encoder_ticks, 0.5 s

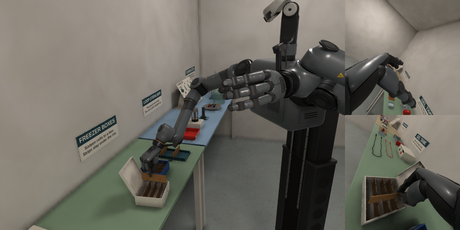R joints 46 62 -83 92 17 -19 69, 615 -199 110, 11 9 -99, 92 38 13, 0, tips 17 39 123, 24 50 124, 6 45 64, -14 43 57. L joints -33 75 64 141 -143 58 -49, 484 350 634, 94 -31 -17, -34 -91 -24, 96, tips 17 13 122, 29 -106 123, 6 -107 125, -18 -107 121. Torso joints 780. Camera 711 795 757, -21 -92 -33, -97 25 -7
2567,2750,1106,3096,2247,1834,2831,0,17,39,123,24,50,124,6,45,64,-14,43,57,1671,2903,2773,3655,426,2703,1485,96,17,13,122,29,-106,123,6,-107,125,-18,-107,121,780

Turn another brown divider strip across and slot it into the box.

2550,2732,1112,3064,2227,1865,2818,1,21,53,118,23,37,119,6,45,64,-13,43,57,1671,2902,2773,3655,426,2703,1485,96,17,13,122,29,-106,123,6,-107,125,-18,-107,121,780
